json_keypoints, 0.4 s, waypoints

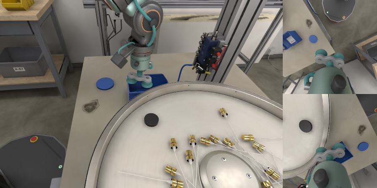R 431 -541 284, 1 1 -100, -31 95 1, 40. L 458 -36 445, 0 0 -100, 0 100 0, 40. Camera 136 -751 594, 59 40 -70, 60 -80 4
{"right": {"points": [429.9, -541.7, 404.3, 440.0, -569.2, 284.2, 421.5, -512.2, 284.5]}, "left": {"points": [457.6, -35.8, 565.4, 457.5, -5.9, 445.4, 457.6, -65.9, 445.4]}}

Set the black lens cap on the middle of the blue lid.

{"right": {"points": [395.6, -624.9, 426.6, 407.8, -652.6, 306.7, 385.0, -597.1, 306.5]}, "left": {"points": [457.8, -35.9, 565.3, 457.7, -5.9, 445.3, 457.7, -65.9, 445.3]}}
